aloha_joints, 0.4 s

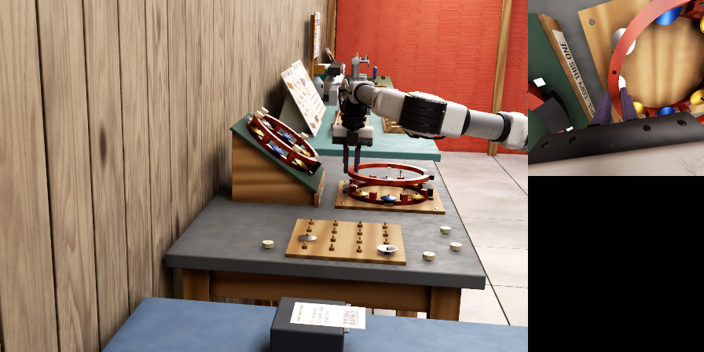R joints -27 100 86 101 80 91 20, 704 -206 79, 1 -1 -100, -100 7 -1, 17. Torso joints 560. Base. Camera 798 1612 490, 8 -97 -23, -100 -9 1
[-0.479, 1.748, 1.509, 1.763, 1.388, 1.587, 0.348, 0.15, 0.560, 0.000, 0.000, 0.000]

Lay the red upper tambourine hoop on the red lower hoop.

[-0.476, 1.738, 1.521, 1.763, 1.398, 1.578, 0.348, 0.00, 0.560, 0.000, 0.000, 0.000]
